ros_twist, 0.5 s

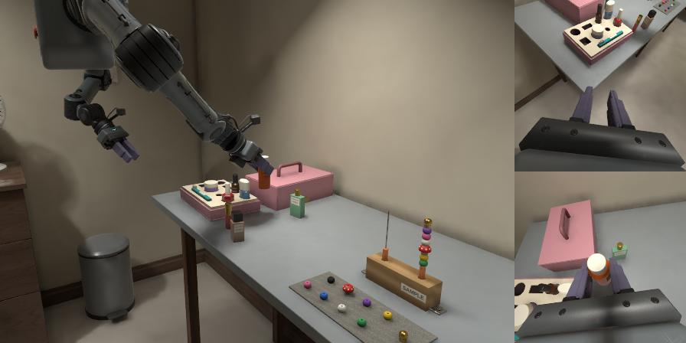R 459 -286 156, 74 15 -65, 20 -98 0, 34. L 141 103 147, 50 -54 -68, -73 -68 0, 29. Base. Camera -67 -1310 453, 43 87 -26, 90 -44 -1

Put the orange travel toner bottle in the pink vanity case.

right_twist: {linear: {x: -0.031, y: 0.204, z: 0.071}, angular: {x: 0.00, y: 0.00, z: 0.22}}
right_gripper: {position: 0.000}
left_twist: {linear: {x: 0.000, y: 0.000, z: 0.000}, angular: {x: 0.00, y: 0.00, z: 0.00}}
left_gripper: {position: 0.029}
cmd_vel: {linear: {x: 0.000, y: 0.000}, angular: {z: 0.000}}
